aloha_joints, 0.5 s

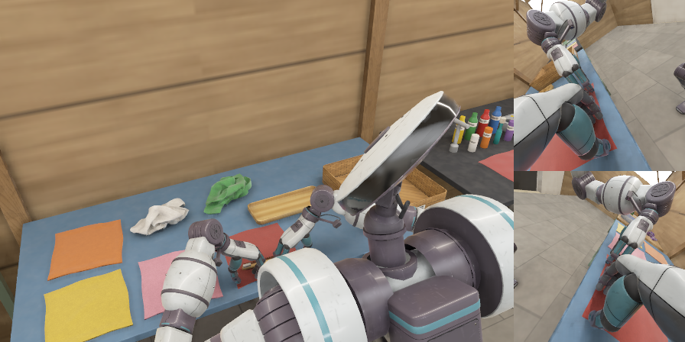R joints 64 42 -55 108 79 -69 -40, 593 -64 832, 0 -1 -100, 0 100 -1, 46, tips 22 24 153, 30 91 154, 6 91 154. L joints 48 34 -29 107 72 -87 -49, 595 118 832, 0 0 -100, 0 100 0, 46, tips 22 -25 153, 30 -91 155, 6 -91 155. Torso joints 481. Base. Camera -342 420 1898, 78 -30 -55, -38 -92 -4
[0.831, 0.588, -0.509, 1.871, 1.264, -1.510, -0.863, 0.39, 0.022, -0.025, 0.153, 0.030, -0.091, 0.155, 0.006, -0.091, 0.155, 1.113, 0.729, -0.961, 1.876, 1.385, -1.203, -0.702, 0.39, 0.022, 0.024, 0.153, 0.030, 0.091, 0.154, 0.006, 0.091, 0.154, 0.481, 0.000, 0.000, 0.000]

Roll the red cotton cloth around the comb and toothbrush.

[0.814, 0.584, -0.506, 1.860, 1.266, -1.485, -0.886, 0.38, 0.022, -0.025, 0.153, 0.030, -0.090, 0.154, 0.006, -0.090, 0.155, 1.089, 0.728, -0.954, 1.867, 1.398, -1.170, -0.730, 0.38, 0.022, 0.025, 0.154, 0.030, 0.091, 0.155, 0.006, 0.090, 0.154, 0.481, 0.000, 0.000, 0.000]
